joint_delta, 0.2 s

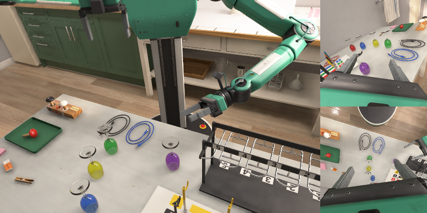R joints 111 40 -87 113 -68 98 -104, 482 -140 412, 0 0 -100, 0 100 0, 110. L joints 42 53 -71 106 -27 15 -127, 567 99 137, 39 -90 -17, -84 -27 -47, 87. Torso joints 685. Camera 1198 90 670, -79 -11 -61, -5 99 -11

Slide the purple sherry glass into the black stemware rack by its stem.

L422480572510535452486500
